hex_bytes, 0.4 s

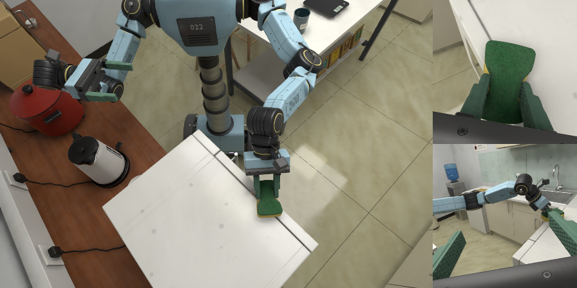R -308 459 434, 99 7 -13, -12 -14 -98, 110. L 69 653 172, 2 77 -64, -100 -1 -5, 39. Camera 969, -10 89 45, 99 11 0

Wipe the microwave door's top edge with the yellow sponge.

8008008008008008000005C3A3F646800800800AC5
